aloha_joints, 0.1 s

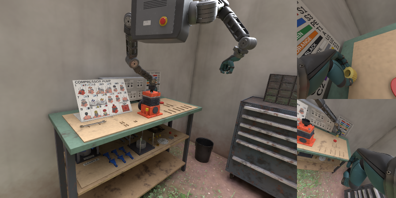R joints 116 -3 133 133 101 80 5, 295 -379 382, 0 1 -100, 65 76 0, 7, tips 17 31 106, 18 62 107, 7 44 74, -10 40 66. L joints 21 21 -29 52 5 -33 41, 585 328 65, 0 0 -100, -97 -25 0, 37, tips 15 -20 124, 24 -72 125, 6 -72 125, -10 -41 58. Torso joints 699. Base. Camera -855 -462 425, 83 50 -24, 53 -85 6
[0.365, 0.361, -0.511, 0.902, 0.087, -0.577, 0.718, 0.39, 0.015, -0.020, 0.124, 0.024, -0.072, 0.125, 0.006, -0.072, 0.125, -0.010, -0.041, 0.058, 2.030, -0.048, 2.319, 2.320, 1.767, 1.389, 0.096, 0.07, 0.017, 0.031, 0.106, 0.018, 0.062, 0.107, 0.007, 0.044, 0.074, -0.010, 0.040, 0.066, 0.699, 0.000, 0.000, 0.000]

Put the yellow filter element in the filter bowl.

[0.330, 0.402, -0.499, 1.032, 0.110, -0.660, 0.712, 0.24, 0.016, -0.028, 0.123, 0.024, -0.067, 0.124, 0.006, -0.069, 0.124, -0.010, -0.041, 0.057, 2.030, -0.048, 2.318, 2.320, 1.767, 1.389, 0.095, 0.06, 0.017, 0.031, 0.106, 0.018, 0.062, 0.107, 0.007, 0.044, 0.073, -0.010, 0.040, 0.066, 0.699, 0.000, 0.000, 0.000]
